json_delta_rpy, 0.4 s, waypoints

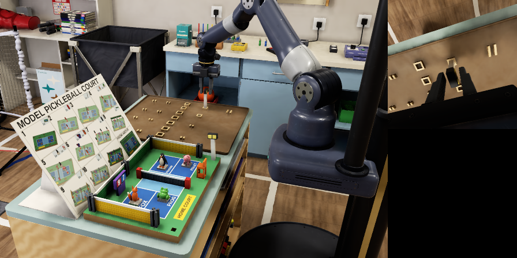R 501 -350 93, -1 0 -100, -100 1 1, 29. Base. Camera 120 1118 656, 25 -86 -44, -96 -29 1

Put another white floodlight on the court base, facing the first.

{"arm": {"position": {"x": 0.0, "y": 0.0, "z": 0.3}, "rotation": {"roll": 0.0, "pitch": 0.1, "yaw": 0.4}, "grip": 0.00}}
